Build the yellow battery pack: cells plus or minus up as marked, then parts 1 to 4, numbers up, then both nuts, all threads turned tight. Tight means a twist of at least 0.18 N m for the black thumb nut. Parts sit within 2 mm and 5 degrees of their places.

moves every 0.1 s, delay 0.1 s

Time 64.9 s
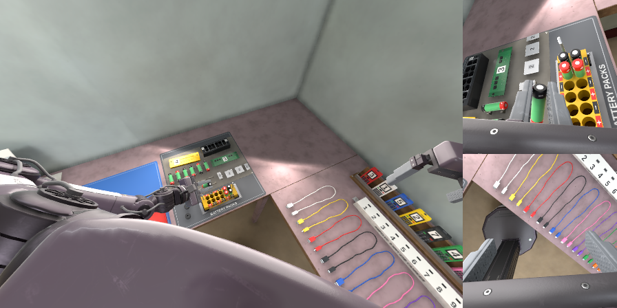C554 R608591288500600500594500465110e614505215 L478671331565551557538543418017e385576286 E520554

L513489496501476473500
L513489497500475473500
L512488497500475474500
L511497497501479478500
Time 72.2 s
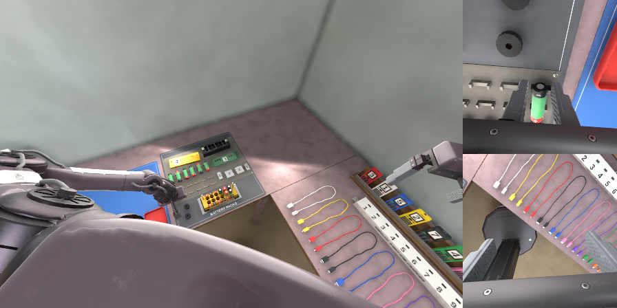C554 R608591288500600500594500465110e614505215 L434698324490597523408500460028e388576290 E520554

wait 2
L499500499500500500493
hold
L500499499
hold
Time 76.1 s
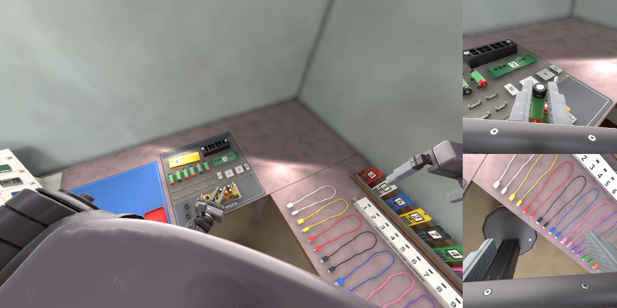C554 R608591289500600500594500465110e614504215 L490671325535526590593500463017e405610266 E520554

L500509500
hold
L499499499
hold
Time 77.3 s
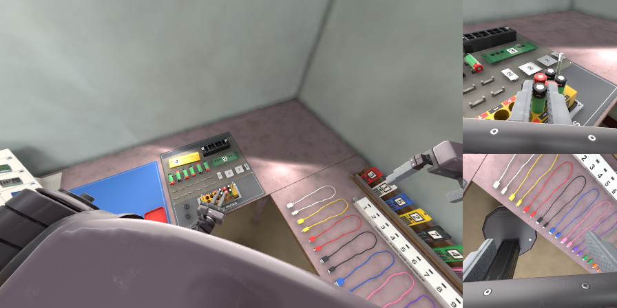C554 R608591289500600500594500465110e614505215 L490682325536526590593500463017e411614264 E520554

hold
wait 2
L499500500500500500510
L499500500500500500504
hold
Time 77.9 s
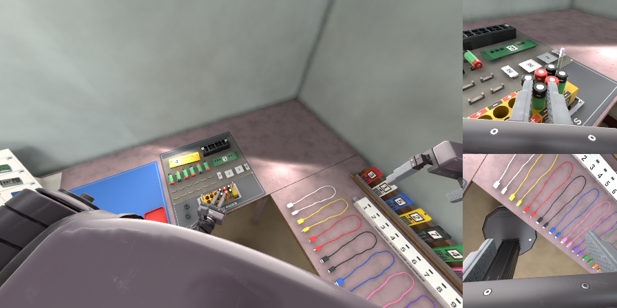C554 R608591289500600500594500465110e614504215 L490683325536526590593500463017e412615263 E520554

hold
hold
hold
L499493498
L498481497
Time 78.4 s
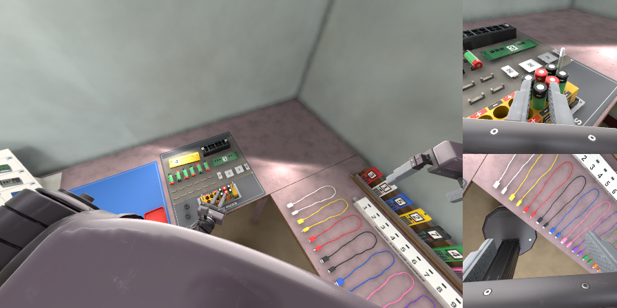C554 R608591289500600500594500465110e614504215 L490682325536526590593500463021e411614263 E520554

L496476499500504504500
L494478505500511512500
L492486512500517519500e469467532
L491497516500522523500
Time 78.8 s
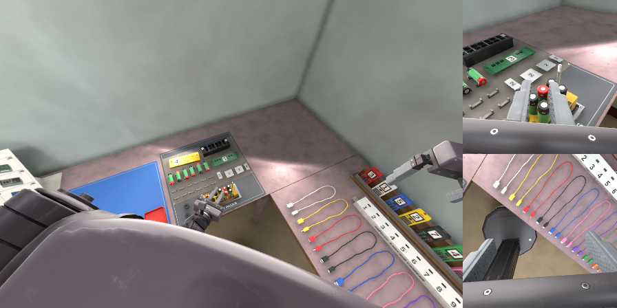C554 R608591289500600500594500465110e614505216 L487674328544533584585515450021e400605272 E520554

L490504519499524525500
L489505518499524526500
L490505517499524526500
L490505517499524526500
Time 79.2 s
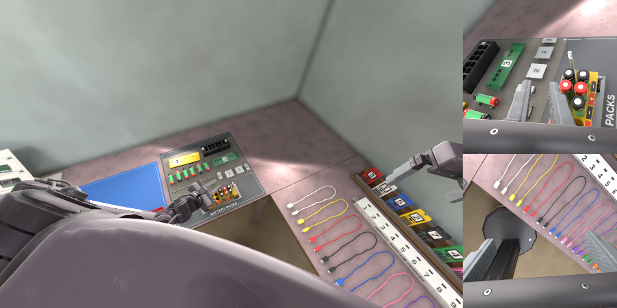C554 R608591288500600500594500465110e614505215 L484676334554550568555539427021e392592281 E520554

L490505517499524526500
L490505517498524526500
L490505518498524526500
L490506518499524526500
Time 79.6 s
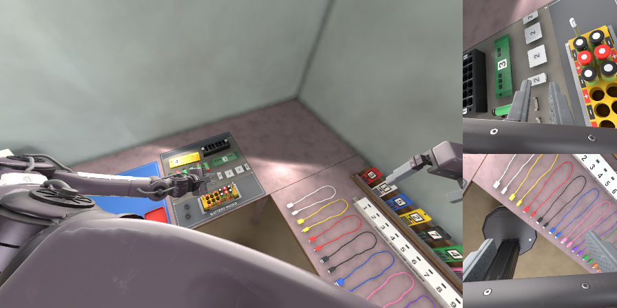C554 R608591288500600500594500465110e614505215 L480678343550572548507552415021e389580290 E520554

L490506517499524526500
L491505516498524526500
L490505517498523526500
L490505517499524526500
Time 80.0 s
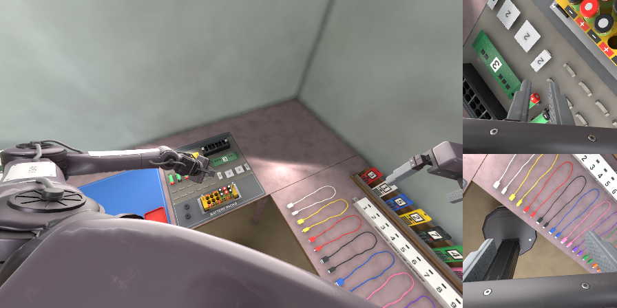C554 R608591288500600500594500465110e614505215 L475681353529591530451541423021e396579300 E520554

L490506516499524527500
L490506516499524527500e537506529
L491508516499522525500e539505527
L492513514499519522500
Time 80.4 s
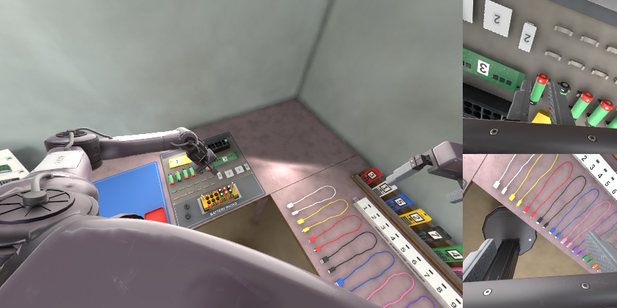C554 R608591288500600500594500465110e614505214 L471683360504597524419517445021e407581309 E520554

L494516508499514516500
L497516503
L498512500500501502500
hold
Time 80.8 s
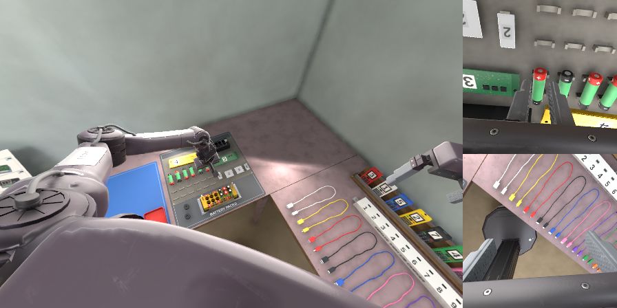C554 R607591288500600500594500465110e614505214 L469690363489597523409500459021e418584314 E520554

hold
L500500499
hold
L501504499501501500507
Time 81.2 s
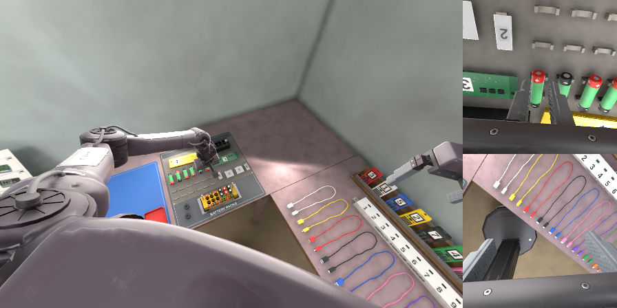C554 R608591288500600500594500465110e614505214 L469691363489597523409500459021e420585314 E520554

L501510499
L501514499
L500515500
L500511499
